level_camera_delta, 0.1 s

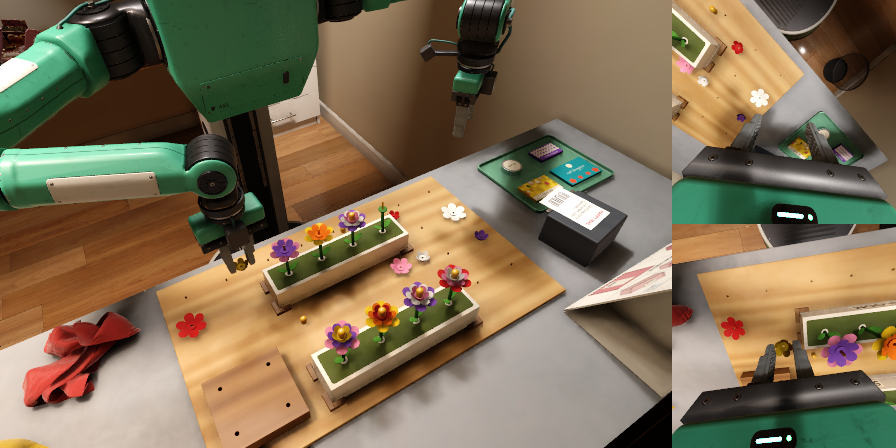R -195 575 499, 0 100 0, 85 0 53, 25. L 247 502 805, 0 100 0, 44 0 90, 65. Base. Camera 709, -3 70 71, 100 5 0

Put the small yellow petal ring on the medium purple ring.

R532469513500485500499 L500500500 B500500500
